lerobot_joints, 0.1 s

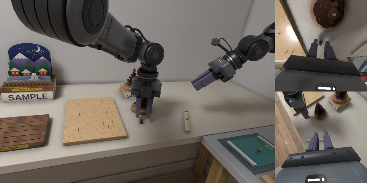R joints -17 34 -7 102 -55 -15 -169, 343 -195 136, 29 63 -72, 91 -42 0, 19. L joints 12 0 -39 67 -48 -77 -114, 343 3 34, -8 3 -100, -32 -95 0, 26. Torso joints 640. Base. Camera -144 221 354, 85 -33 -41, -32 -94 10
{"right_j1.pos": -17.1, "right_j2.pos": 34.2, "right_j3.pos": -6.8, "right_j4.pos": 102.3, "right_j5.pos": -55.5, "right_j6.pos": -15.3, "right_j7.pos": -168.6, "right_grip.pos": 21, "left_j1.pos": 12.2, "left_j2.pos": 0.3, "left_j3.pos": -39.0, "left_j4.pos": 67.4, "left_j5.pos": -47.8, "left_j6.pos": -77.3, "left_j7.pos": -114.2, "left_grip.pos": 28, "t1.pos": 639.6, "forward.pos": 0.0, "left.pos": 0.0, "turn_left.pos": 0.0}

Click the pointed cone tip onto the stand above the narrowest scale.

{"right_j1.pos": -17.2, "right_j2.pos": 34.2, "right_j3.pos": -6.8, "right_j4.pos": 102.3, "right_j5.pos": -55.5, "right_j6.pos": -15.3, "right_j7.pos": -168.6, "right_grip.pos": 21, "left_j1.pos": 13.4, "left_j2.pos": 0.9, "left_j3.pos": -41.3, "left_j4.pos": 64.9, "left_j5.pos": -45.8, "left_j6.pos": -74.4, "left_j7.pos": -114.6, "left_grip.pos": 28, "t1.pos": 639.6, "forward.pos": 0.0, "left.pos": -0.1, "turn_left.pos": 0.0}
